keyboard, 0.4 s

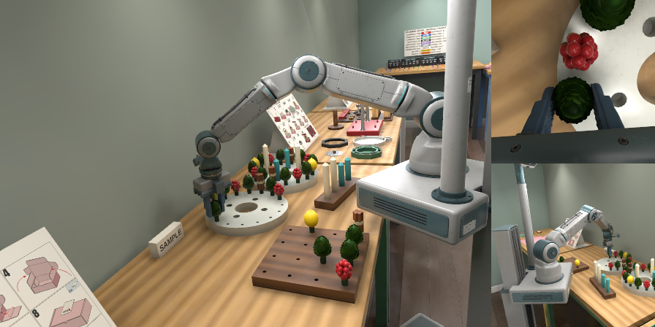R -158 491 1068, -5 100 7, 78 -1 63, 39. Base. Camera 559, -4 31 95, 99 12 0

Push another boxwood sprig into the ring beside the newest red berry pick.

> f1 z15
